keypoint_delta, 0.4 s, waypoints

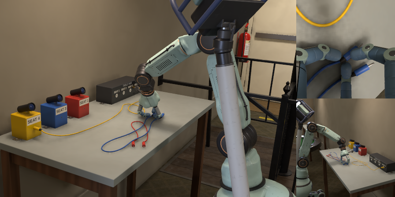R 47 510 1504, 19 87 46, 97 -25 7, 18, tips 0 -16 132, 15 8 133, -14 9 132. Base. Camera 1336, 1 27 96, 100 -5 0

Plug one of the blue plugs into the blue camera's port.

R501504500517495503483503501t500507500i494496500m505496501 B500500500
